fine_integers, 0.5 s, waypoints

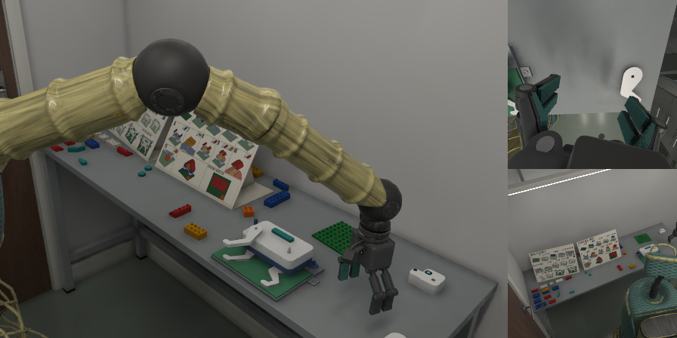R 829 -619 86, 0 0 -100, -12 -99 0, 107. Base. Camera 170 -1220 781, 47 77 -43, 86 -51 3
82898,-61876,8573,-31332,1917,77,10679,0,0,0

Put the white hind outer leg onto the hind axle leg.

84395,-70666,6716,-31081,4806,36,10997,-3,0,-3
